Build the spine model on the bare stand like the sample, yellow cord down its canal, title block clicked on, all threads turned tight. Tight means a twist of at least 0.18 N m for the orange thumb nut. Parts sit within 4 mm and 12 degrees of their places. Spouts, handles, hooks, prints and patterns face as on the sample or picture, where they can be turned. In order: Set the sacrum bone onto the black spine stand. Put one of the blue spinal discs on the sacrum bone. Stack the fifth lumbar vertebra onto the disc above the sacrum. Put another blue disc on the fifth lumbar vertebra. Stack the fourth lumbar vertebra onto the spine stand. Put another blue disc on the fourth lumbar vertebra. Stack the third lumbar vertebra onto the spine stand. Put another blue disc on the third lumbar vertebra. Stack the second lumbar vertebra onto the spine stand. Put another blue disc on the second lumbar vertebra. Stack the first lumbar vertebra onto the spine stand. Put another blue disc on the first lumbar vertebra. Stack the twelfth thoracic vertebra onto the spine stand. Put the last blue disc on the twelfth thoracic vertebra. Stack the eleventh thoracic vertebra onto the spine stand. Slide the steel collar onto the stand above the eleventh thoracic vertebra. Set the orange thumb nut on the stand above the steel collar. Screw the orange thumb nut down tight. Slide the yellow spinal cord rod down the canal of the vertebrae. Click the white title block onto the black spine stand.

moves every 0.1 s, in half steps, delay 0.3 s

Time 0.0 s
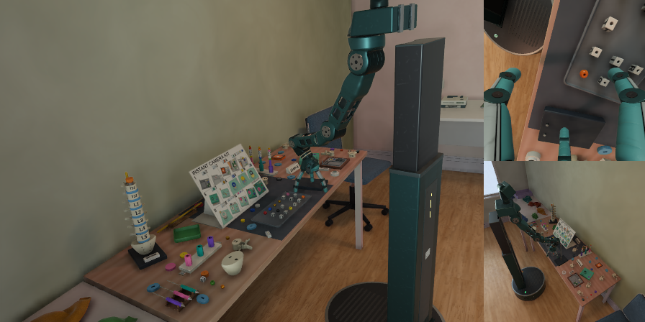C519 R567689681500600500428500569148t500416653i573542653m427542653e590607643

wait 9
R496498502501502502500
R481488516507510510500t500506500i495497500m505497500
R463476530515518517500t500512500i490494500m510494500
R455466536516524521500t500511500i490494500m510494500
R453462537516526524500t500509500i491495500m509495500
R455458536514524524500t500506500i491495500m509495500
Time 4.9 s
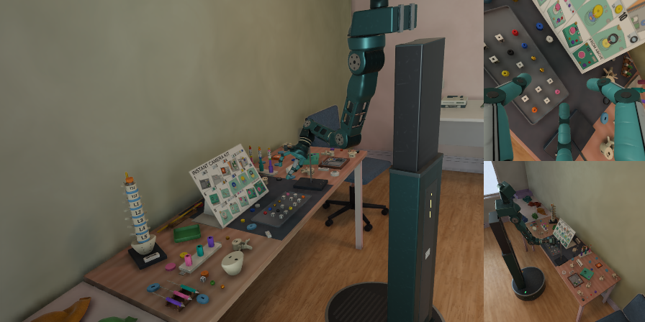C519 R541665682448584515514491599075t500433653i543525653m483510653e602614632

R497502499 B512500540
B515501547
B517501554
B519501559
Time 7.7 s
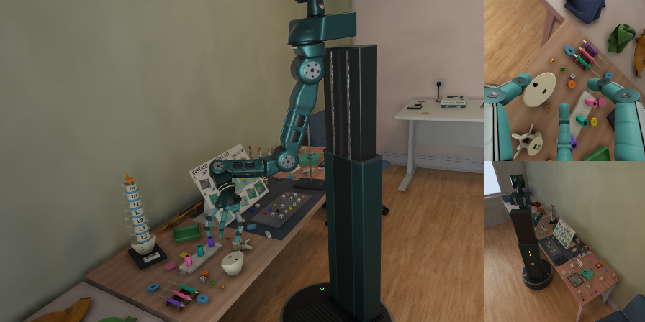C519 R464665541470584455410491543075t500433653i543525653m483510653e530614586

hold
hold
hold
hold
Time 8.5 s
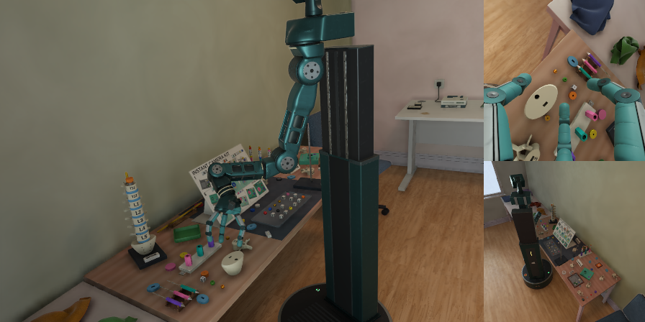C519 R465665535473584453408491537075t500433653i543525653m483510653e529614583

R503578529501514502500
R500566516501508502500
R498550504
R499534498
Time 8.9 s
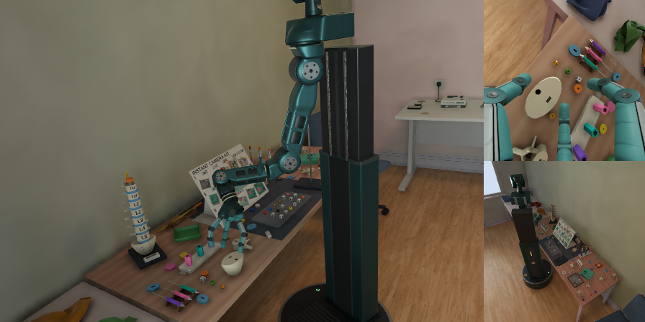C519 R465674539469584455411491546075t500433653i543525653m483510653e532615585

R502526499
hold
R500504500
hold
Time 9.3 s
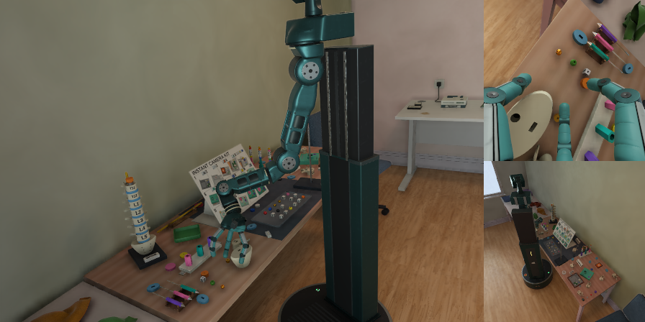C519 R465687542466584457414491550075t500433653i543525653m483510653e531615585

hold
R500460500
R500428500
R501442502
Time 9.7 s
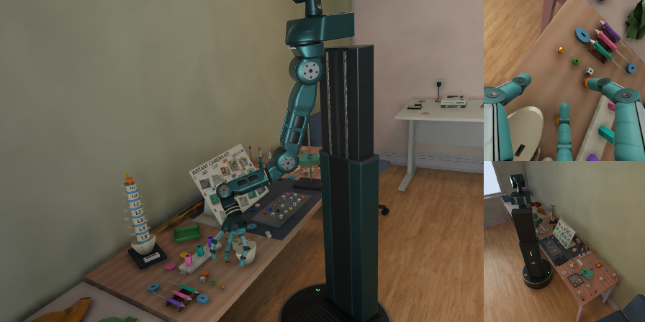C519 R465689542466584457414491550075t500433653i543525653m483510653e530615585

hold
R500498500
hold
hold
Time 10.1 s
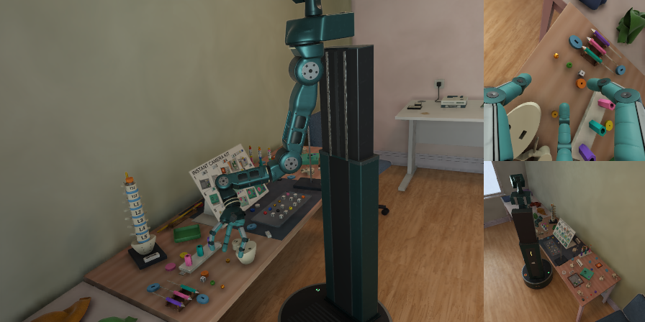C519 R465679542466584457414490550075t500433653i543525653m483510653e533616585

hold
R527500527500498500500
R551500554
R560502565500498500500
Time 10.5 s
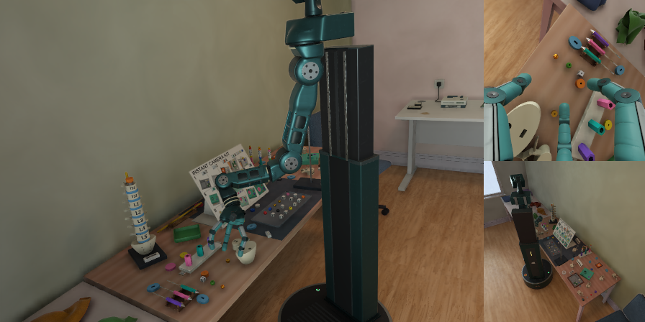C519 R465679542466584457414491550075t500433653i543525653m483510653e533616585

R550506555500496500500
R530520535
R511530514
R501532502
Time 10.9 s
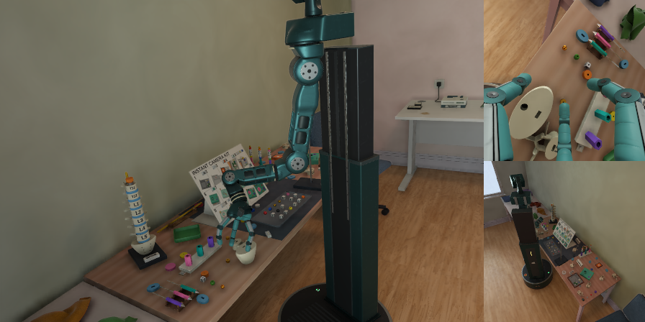C519 R473679551467584457413491549075t500433653i543525653m483510653e542618588

R499524498
R500514500
hold
hold
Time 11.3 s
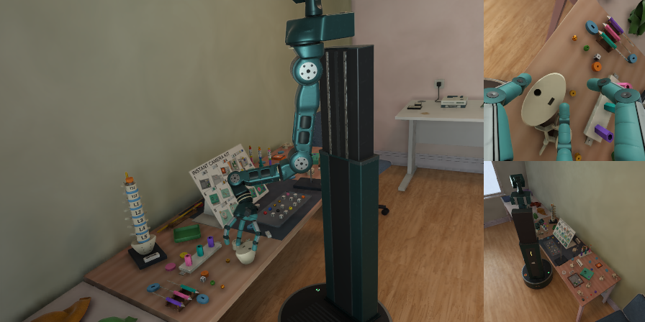C519 R477684555467584456412491547075t500433653i543525653m483510653e545618589

hold
R499460498
R499428498
R500442500
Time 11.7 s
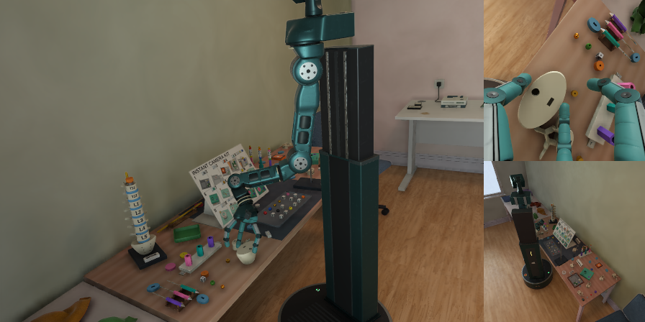C519 R477686555468584456412491547075t500433653i543525653m483510653e544618589

R503478500
hold
hold
R497500500
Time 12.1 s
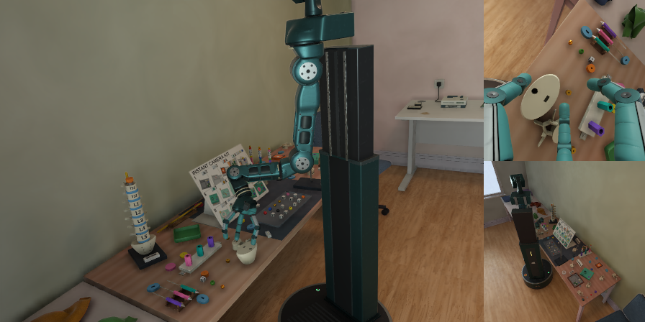C519 R477676555467584457412491547075t500433653i543525653m483510653e546618588

hold
R504508502
R511528507
R512540508
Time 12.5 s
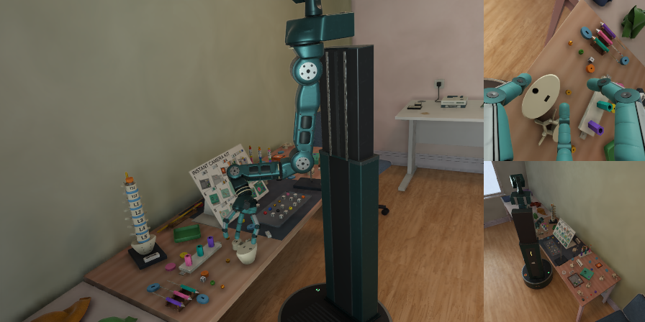C519 R477676555468584457412491547075t500433653i543525653m483510653e546618588

R507538505
R501528502
R500522500
R500516500
